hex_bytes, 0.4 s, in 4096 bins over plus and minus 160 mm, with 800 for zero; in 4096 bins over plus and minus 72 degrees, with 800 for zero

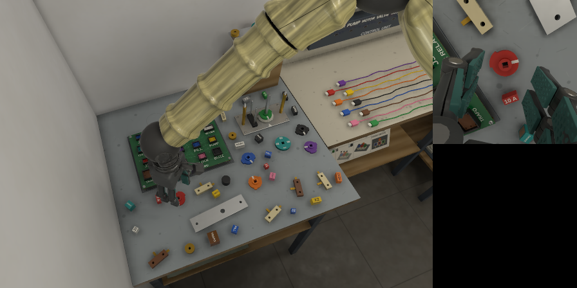R -124 785 361, 1 100 0, -39 0 -92, 56. Base. Camera 1679, -1 84 54, 100 2 0

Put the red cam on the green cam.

7FD7FBA28800800800BFD800800800
